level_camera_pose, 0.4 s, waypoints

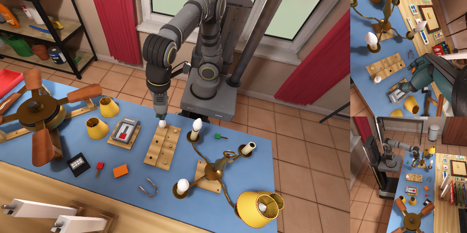R -21 443 324, -8 88 47, 2 47 -88, 28, tips 13 12 104, 13 67 105, 6 37 62. Base. Camera 1511, 5 83 55, 100 -6 0
R495611331492588547502547412028t500500500i500500500m500500500 B500500500

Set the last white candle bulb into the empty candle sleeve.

R495640343504595530548524416028
